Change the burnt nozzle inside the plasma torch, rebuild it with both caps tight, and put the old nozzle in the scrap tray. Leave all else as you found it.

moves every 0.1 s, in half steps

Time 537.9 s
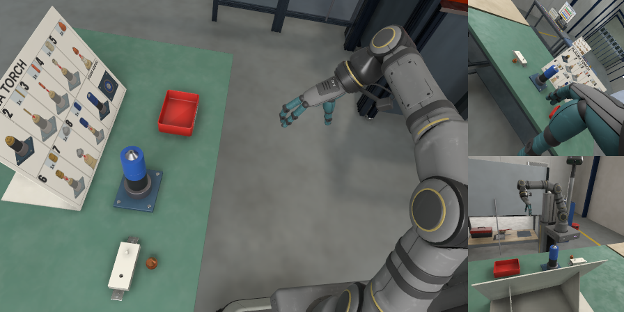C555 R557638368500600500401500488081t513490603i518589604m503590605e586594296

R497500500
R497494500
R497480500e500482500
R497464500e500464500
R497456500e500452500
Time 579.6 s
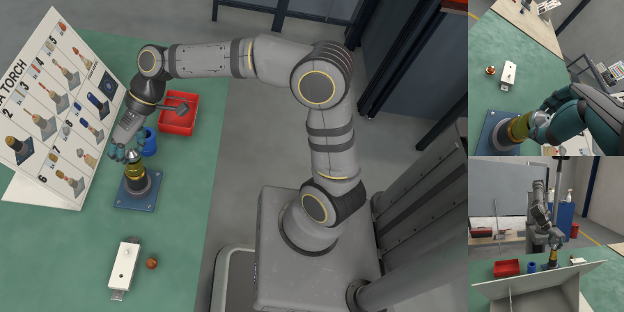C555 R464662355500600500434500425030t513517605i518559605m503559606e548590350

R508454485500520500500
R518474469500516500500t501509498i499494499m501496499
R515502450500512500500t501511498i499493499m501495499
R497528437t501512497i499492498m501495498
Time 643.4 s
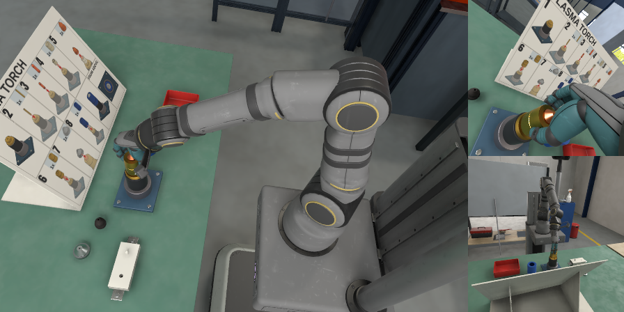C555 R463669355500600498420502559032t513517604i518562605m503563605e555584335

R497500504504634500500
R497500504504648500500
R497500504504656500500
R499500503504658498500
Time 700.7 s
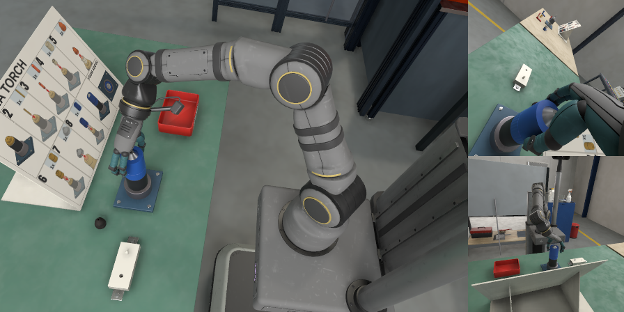C555 R463668355499600500468500405060t513503604i517576605m503576605e540594354

R502502504499340498500
R502504504501342497500t500502500
R502502504502352499500t500506500i500495500m500495500
R502502504501368497500
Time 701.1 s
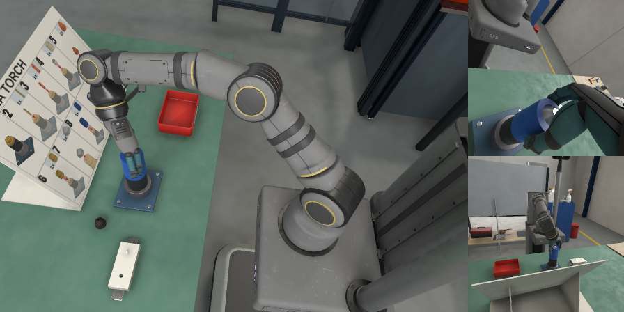C555 R463669355499600499552500415055t513506604i517574605m503573605e524610358

R501502502501402497500t500506500m500495500
R501502502503442496500t500505500i500495500m500495500
Rt499500500i500495500m500495500
Ri500499500m500495500
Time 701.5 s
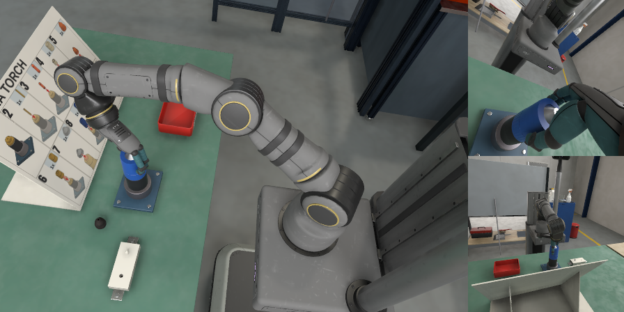C555 R463669355500600499577500437049t513508604i517570605m503569605e517616355

Rt499508500i500496500m500498500
Rt501521497i500489499m500496499
R500500500t502532493i500482497m501492498
Rt502531493i500481497m501490498
R502500499500514500500t502532492i500480496m501488497
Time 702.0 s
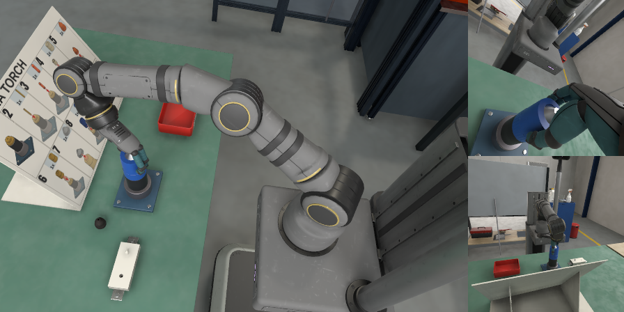C555 R463669355500600500578500437045t514511604i518569605m503568605e517617354

R502500499500538500500
R500500500500570500500
R500500500500602500500m500489498
R500500500500624500500
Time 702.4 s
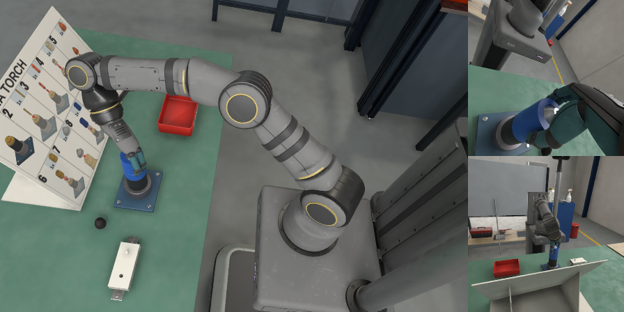C555 R463669355500600501554500416045t513510605i519568605m504568605e522612357

R500498500498636501500
R500498500498640501500
R500500500498642501500
R500500500500642500500
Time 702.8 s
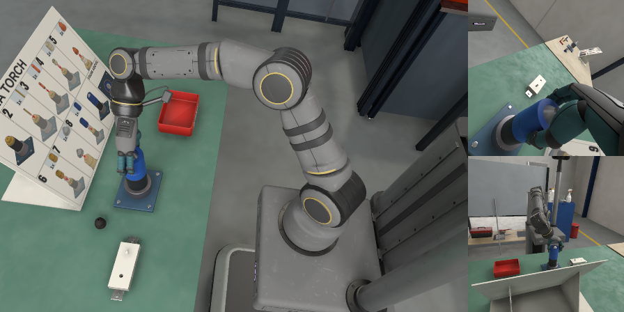C555 R463669355500600500479500402045t513510605i519567605m503568605e536599357

R500500500500642500500
R500500500500642500500
R500500500500640500500t504533491i498482497
R500500500500630500500
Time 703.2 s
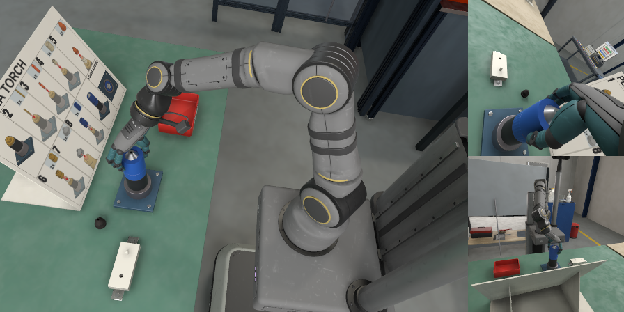C555 R463669355501600500415501447045t512510605i518567605m503568605e549588346

R501500502500614500500
R501500502500598500500
R500500500503588501500
R499500498503580501500e509494457
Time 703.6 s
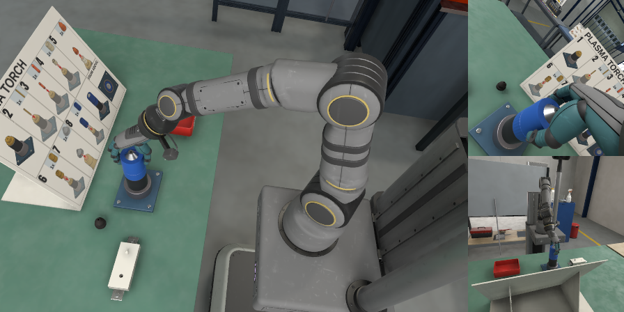C555 R464669356501600499400501506045t514512604i517569605m503569605e555584336

R499500498501574502500t503530492i499479496
R499500498500572500500
R499502498502578499500e485502467
R498500501504594498500
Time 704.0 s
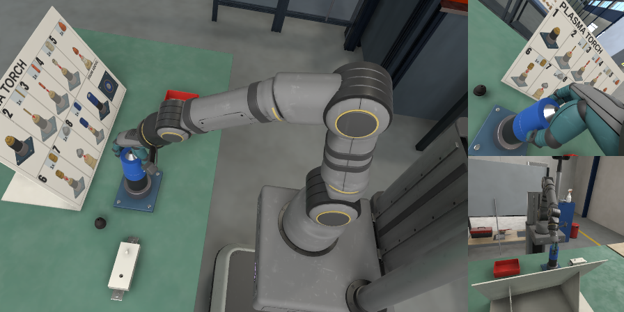C555 R464669355500600498409501542045t514512604i517569605m503569605e555584331

R498500501504606498500
R498500501506612499500
R498500501506610499500
R498500501505598497500
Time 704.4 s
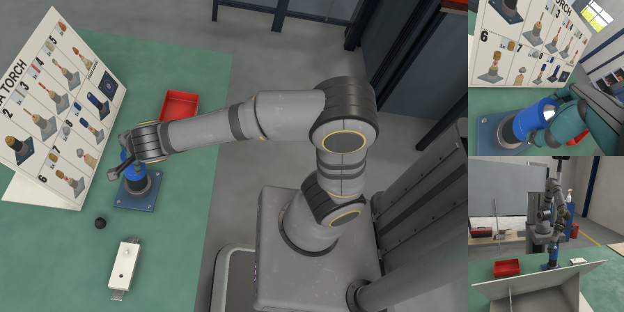C555 R464669355499600499454501589045t515512604i517569605m503568605e548586325

R498500501504584498500e438530462
R498500501501574497500t501530492
R498500501501570497500
R498500501501570497500
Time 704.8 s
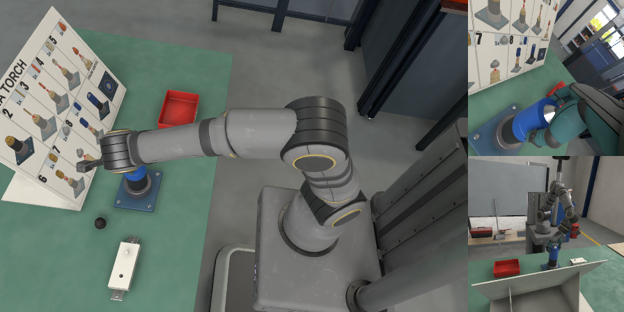C555 R464669355500600499498501600045t515511604i517569605m503568605e538590320

R498500501502568499500
R501500502502568499500
R501500502502566499500
R503500501499554498500
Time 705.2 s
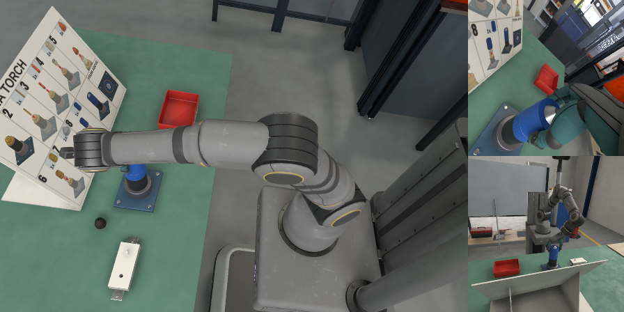C555 R463669355500600500535500594045t510511604i518569605m503569606e530596317

R503500501499540498500
R501498502500498500500t508531492
hold
hold
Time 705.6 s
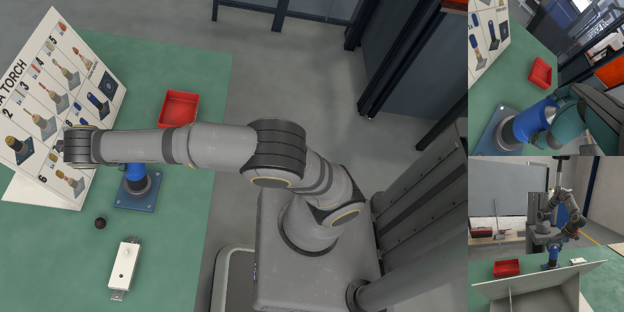C555 R463669355500600500544500590045t511511604i518568605m503569606e528598317

hold
hold
R501500502500512500500
R501500502500522500500t507531492m501488497
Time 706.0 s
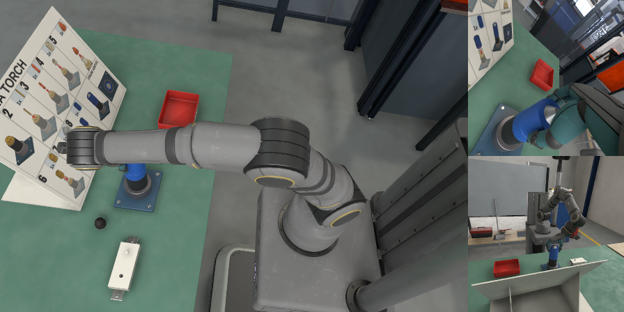C555 R463669355500600500542500591045t512511604i518568605m503568606e528598317

R501500502500522500500
hold
hold
Rt510531491
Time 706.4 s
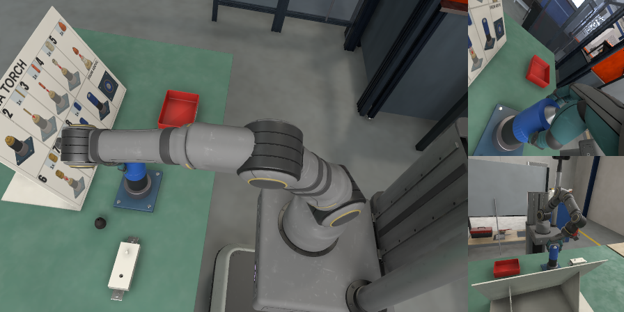C555 R463669355500600500550500587045t511511604i519568605m504568605e526599317

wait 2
R501498502500514500500
R501498502500524500500t511532491
R501498502500524500500
hold
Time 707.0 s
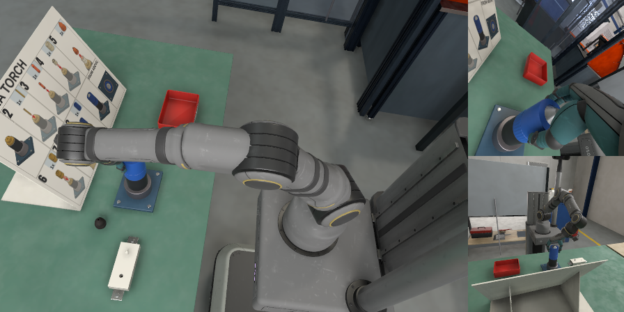C555 R463669356500600500557500583044t511511604i519568605m504569605e525601318

hold
Rt513532491
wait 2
R503500501498502501500t507517498i498490499m500494499
R503500501498498501500t499500500i499500500m500499500
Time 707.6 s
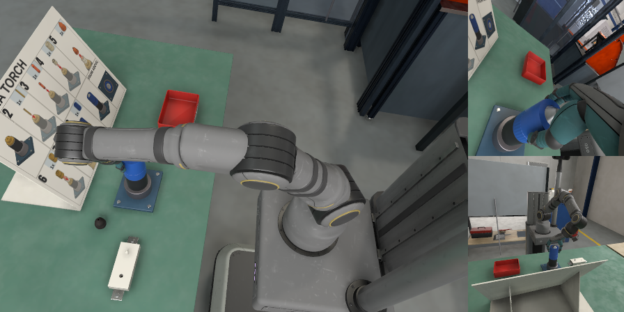C555 R463669356500600500558500582045t511511604i520568605m504569605e524601318

R502500499500496500500t499499500i500501500m500501500
R502496499500494500500t500499500i500502500m500502500
R502486499500494500500t500499500i500502500m500503500
R500468500500490500500t500498500i500502500m500503500
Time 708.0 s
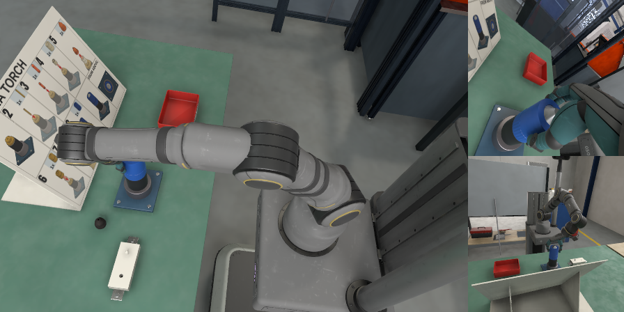C555 R463669355500600500555500583050t511508604i520571605m504571606e525600318

R501442502500482500500t501491500i499508500m500508500
R498420501500474500500t501493500m500506500
R496422500500458500500t502496500i498505500m500503500
R491438500500440500500t501504500i498497500m499497500
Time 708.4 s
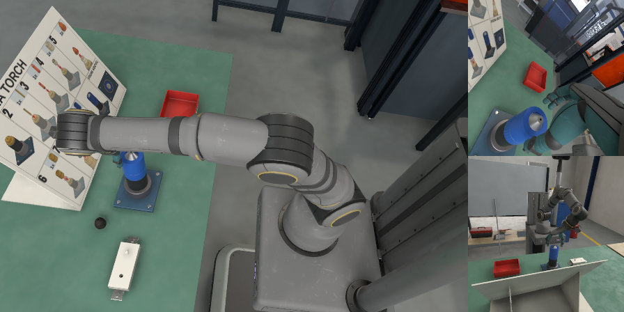C555 R463658355500600500544500590063t512502604i519578606m504577606e530596318

R483472497500418500500t501510500i499490500m499490500
R470506495500404500500t500512500i500489500m500488500
R450542490500406500500i500490500m500490500
R428568483500420500500t500507499i500496499m500498499
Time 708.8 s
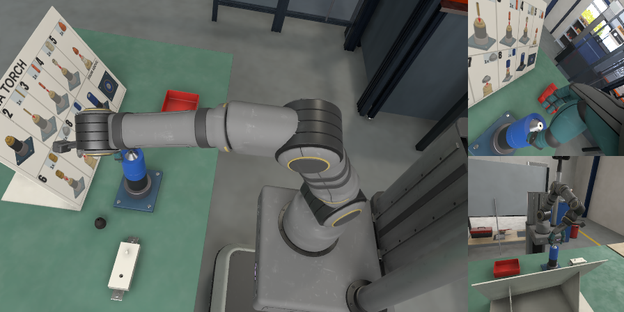C555 R459657354500600500496500600042t512512605i518567606m504566606e538590320

R416592471500442500500t500499500i500498500m500498500
R413608457501462502500t500501500i500497500m500498500
R435618434501474502500t501511499i500491499m500494499
R462620416499480503500t500501500i500499500m500499500
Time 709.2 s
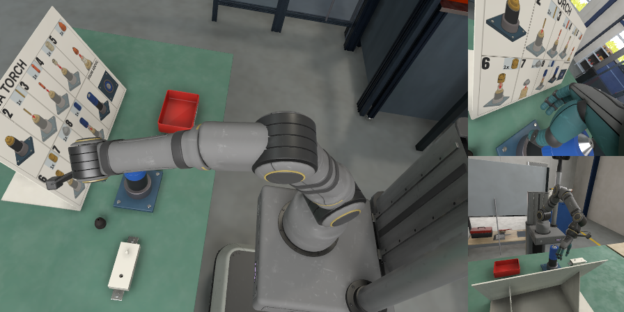C555 R446673348500600501469500595034t513516604i518562605m503563605e529597317

R485608409498482501500t500499500
R498592413498486501500
R503568431500490500500
R504548451500492500500
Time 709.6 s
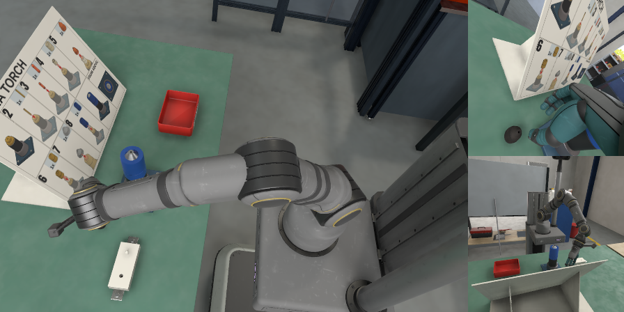C555 R444689334500600500461500592035t512515604i518563605m503564605e525602311

R502528472
hold
hold
hold
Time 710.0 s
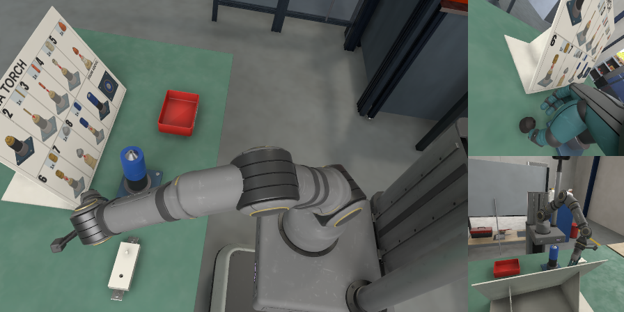C555 R444692330500600500459500591036t512515604i518563605m503564605e524604309

hold
R501508502
R499518503
R499528503
R498532501t500503500i500497500m500497500
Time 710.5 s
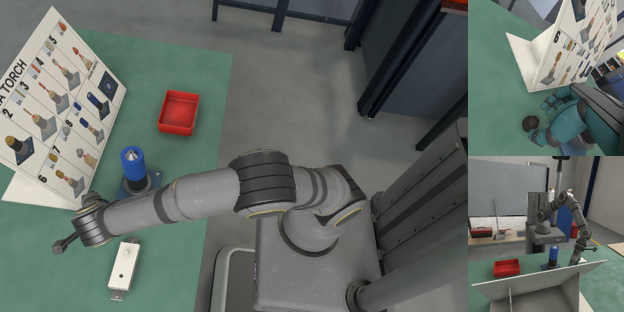C555 R444695330500600500459500591036t512515604i518563605m503564605e524605308

R499530503t500505500i500495500m500495500
R499524503498500501500i500495500m500495500
R499516503t500504500i500495500m500495500
Rt500504500i500495500m500495500
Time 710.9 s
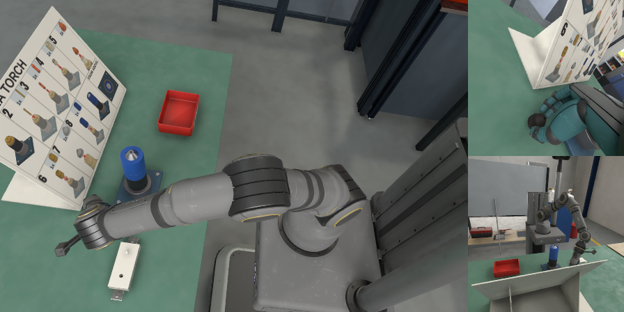C555 R444699330500600500459500591025t513520604i518558605m503558605e522607308

Ri500495500m500495500
Rt500504500i500495500m500494500
Rt500504500i500495500m500494500
Rt500504500i500495500m500494500
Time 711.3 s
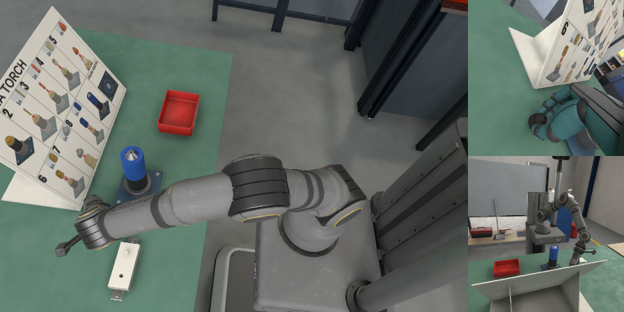C555 R444699330500600500459500591017t513523604i518553606m503552606e522607308

Rt500499500i500499500m500496500
Rt500504499i500497499m500498499
Rt501509497i500495498m500498498
Rt501513497i499493498m500498498
Rt501512497i499494498m500497498
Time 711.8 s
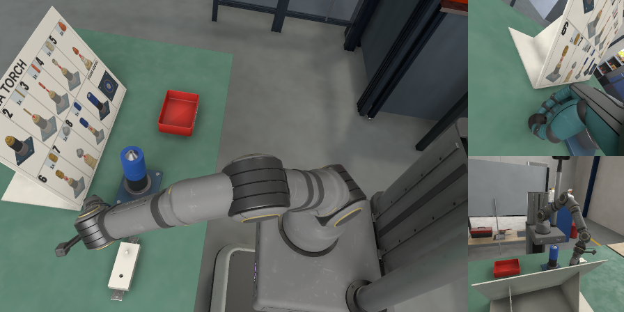C555 R444699330500600500459500591014t513524604i518551605m503550605e522607308

Ri499493497m500496498
R501490502500504500500
R502476504500512500500
R500458518500520500500
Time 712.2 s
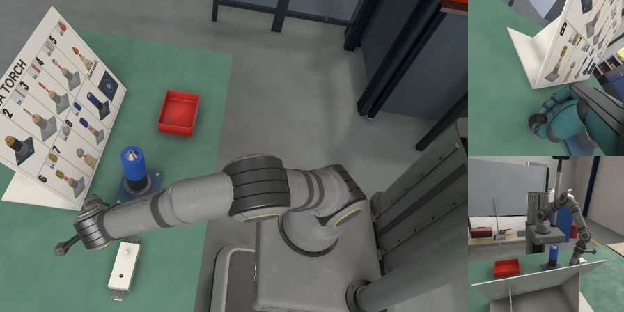C555 R444698330500600500461500592014t513524604i518551605m503550605e522607308

R498442544500526500500
R496432581500526500500
R497430616500522500500
R500434641500516500500
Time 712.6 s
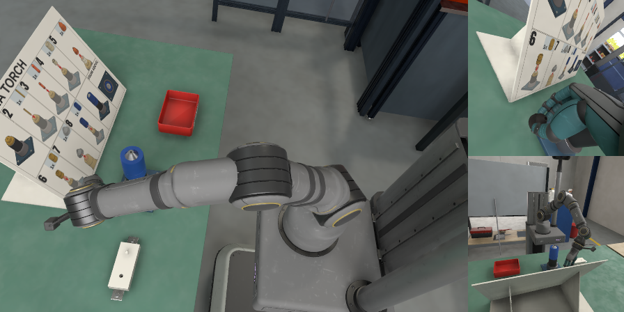C555 R444688341500600500474500597014t513524604i518551605m503550605e523604312

R508444656500512500500
R518454659500512500500
R532466663500512500500
R546478661500512500500
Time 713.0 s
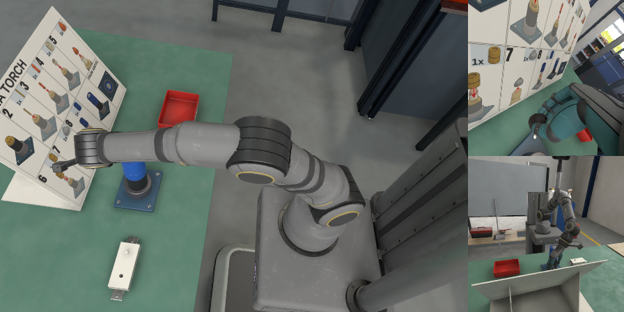C555 R445681363500600499480500598014t513524604i518551605m503550605e523602322

R559490659500512500500
R569498653503512501500
R581506650503512501500
R592514640500512500500t499511497i500493498
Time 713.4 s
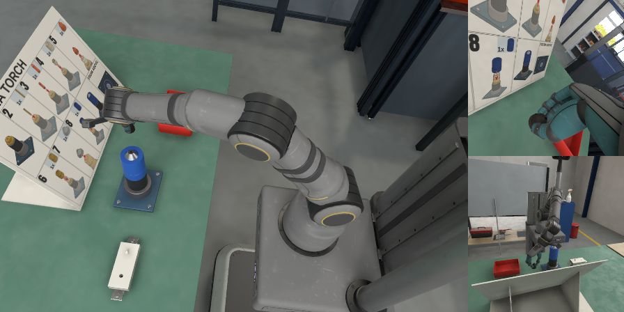C555 R456679392500600500488500599014t513524604i518551605m503550605e524600331

R605520631500512500500
R607524618500512500500
R604526602500510500500
R588522581500508500500
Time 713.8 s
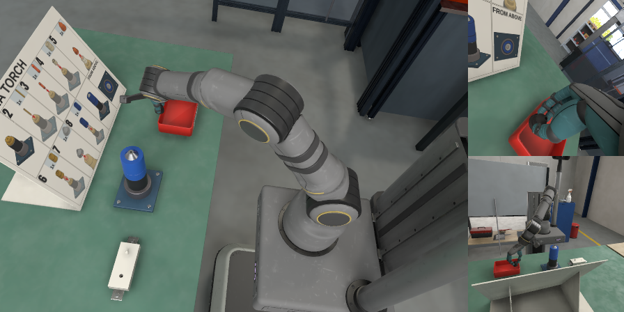C555 R472683412499600500494500600014t512524604i518551605m503550605e527598339

R567518560500506500500
R543510536
R522506520
hold
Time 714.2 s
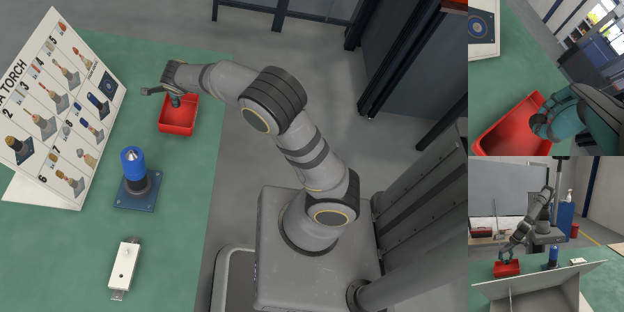C555 R481685420499600500497500600014t512525604i518551605m503551605e528598342

hold
Rt502511497m501496499
hold
R502500499
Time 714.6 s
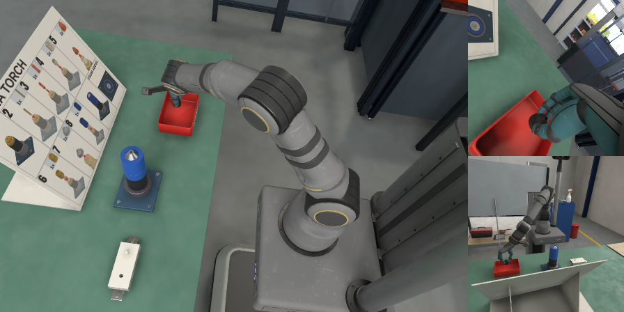C555 R481686420499600500497500600014t512524604i518551605m503551605e528598342

R508506498
R514516497
R514534497
R511550499
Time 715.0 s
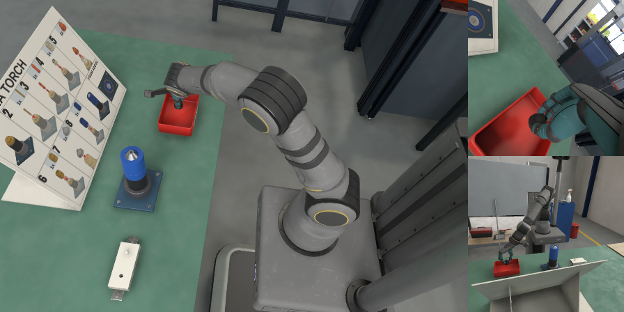C555 R483688420499600500497500600014t512524604i518551605m504551606e528598342

R506554499
R504550498
R502538499502500499500
R500530500
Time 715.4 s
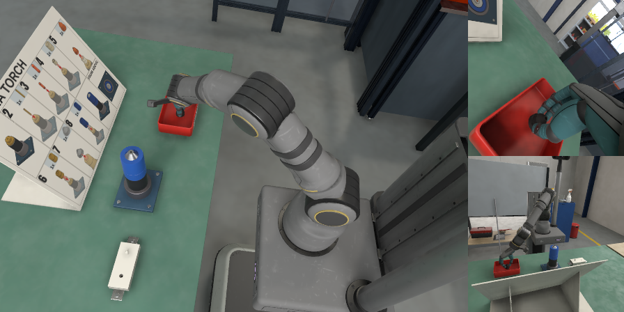C555 R484696420500600500497500600014t512524604i518551605m504551606e524602343

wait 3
R500500500
hold
hold
R500500500500496500500t501506499i499497499m500498499
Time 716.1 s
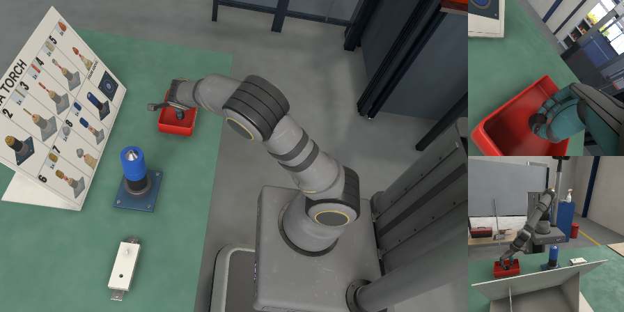C555 R484698420500600501497499600014t512524604i518551605m504551605e522603342

R500500500500492500500t500499500i500499500m500499500
R500500500498492501500i500501500m500501500
R500498500498492501500t500499500i500502500m500502500
R500488500t500498500i500502500m500503500
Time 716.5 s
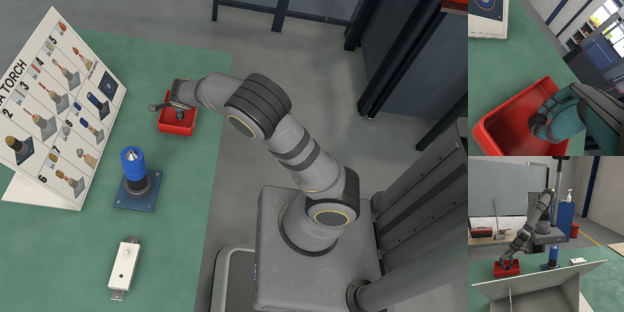C555 R484698420500600500493500600017t513522604i518553605m503552606e523603343

R500472500500500500500t500497500i500503500m500503500
R502444499t500494500i500507500m500509500e532470497
R506418495500504500500t500499500i500503500m500504500
R520394478500506500500t500495500i500507500m500508500
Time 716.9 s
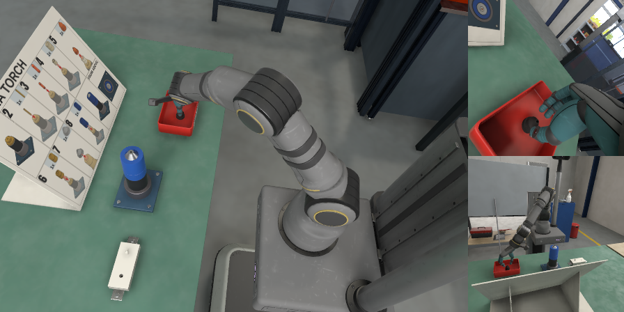C555 R484691420500600500493500600027t512518604i518558605m503558606e528599343

R533382463t500491500i500510500m500510500
R543388451499506498500t500485500i500515500m500515500
R544404450t500482500i500518500m500517500
R538428460499504498500i500514500m500513500
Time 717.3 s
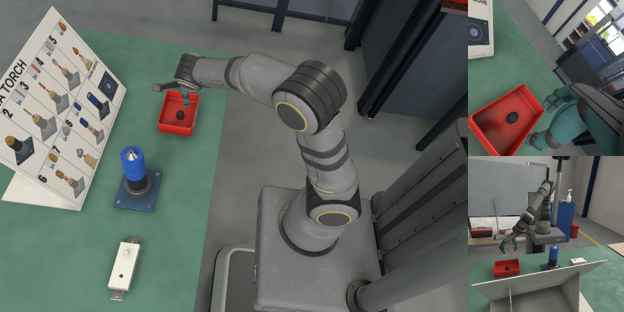C555 R490673413499600500496500600054t512506605i518572606m503573606e542589337

R528450472
R516472483
R507486492
hold
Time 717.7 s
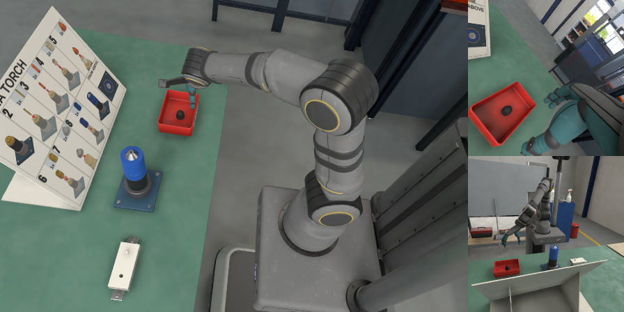C555 R494667409500600500497500600070t512498605i518580606m503580606e549585335

hold
hold
hold
hold
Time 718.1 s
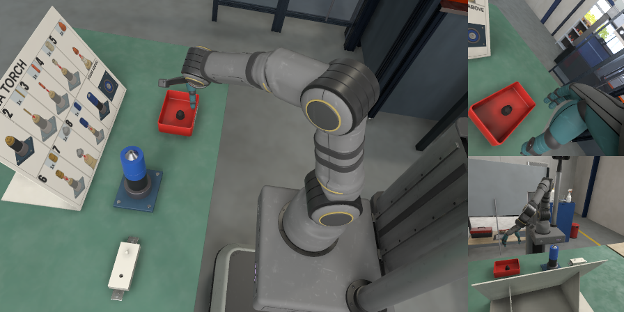C555 R494666409500600500497500600070t512498605i518580606m503580606e549585335

hold
hold
hold
hold
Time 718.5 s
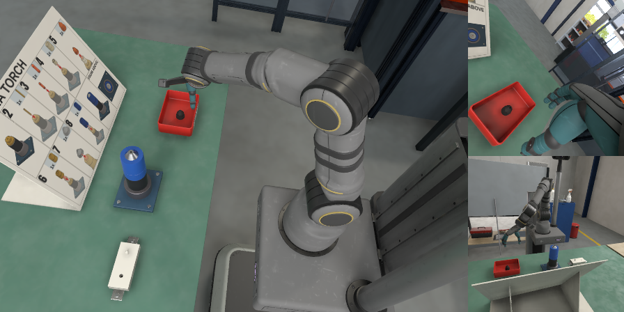C555 R494666409500600500497500600070t512498605i518580606m503580606e549585335

done
